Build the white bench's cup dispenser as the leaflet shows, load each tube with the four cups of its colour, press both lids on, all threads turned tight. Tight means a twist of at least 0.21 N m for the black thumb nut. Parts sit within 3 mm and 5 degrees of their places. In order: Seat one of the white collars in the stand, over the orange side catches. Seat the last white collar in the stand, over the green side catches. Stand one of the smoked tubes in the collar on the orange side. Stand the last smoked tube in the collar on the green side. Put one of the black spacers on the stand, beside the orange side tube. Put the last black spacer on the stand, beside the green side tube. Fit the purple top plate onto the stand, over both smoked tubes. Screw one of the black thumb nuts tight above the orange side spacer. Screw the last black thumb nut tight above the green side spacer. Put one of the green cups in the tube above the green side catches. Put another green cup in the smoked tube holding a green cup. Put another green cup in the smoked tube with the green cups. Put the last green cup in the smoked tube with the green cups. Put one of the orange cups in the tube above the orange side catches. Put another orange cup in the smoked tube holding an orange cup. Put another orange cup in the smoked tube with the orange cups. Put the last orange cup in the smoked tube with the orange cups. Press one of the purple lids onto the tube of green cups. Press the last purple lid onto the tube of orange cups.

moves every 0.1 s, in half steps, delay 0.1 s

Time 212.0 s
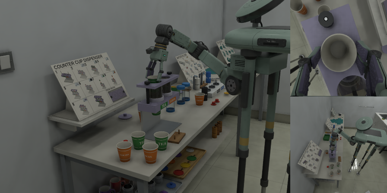C517 R511587628475595481438499579068e580566702

hold
R500500500500500500516
hold
hold
hold
hold
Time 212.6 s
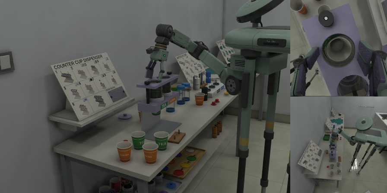C517 R511587629475595481438499579083e581566702

hold
hold
hold
R500500500501504498460
R500498500505506493460
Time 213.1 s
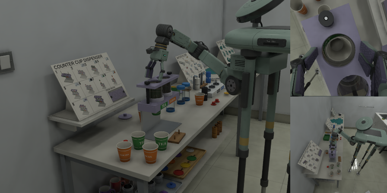C517 R511587629475595481438499579084e581566702

R500498500510510487460
R498500499511514483460
R497500501513518479460
R499500502514518477460
R500500500513516479460
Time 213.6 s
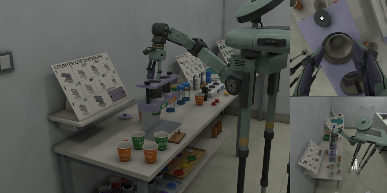C517 R511587629485598491447500585055e577559696

R500500500511514483460
R500498500507510488463
R500500500503506493500
R500500500502502496500
R500502500
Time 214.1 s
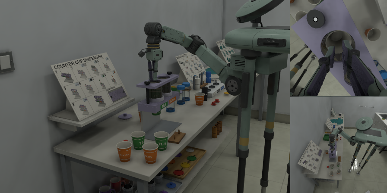C517 R511587629499600500457500590010e572555689

R500518500
R500540500
R500556500
R500560500
R502558501
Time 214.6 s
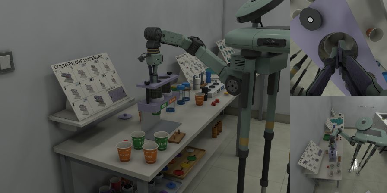C517 R511594629500600500457500590000e572557690

R502552501501500498500
R501536503503500497500
R501520503506500496500
R503512503509500495500
R503508503509500495500
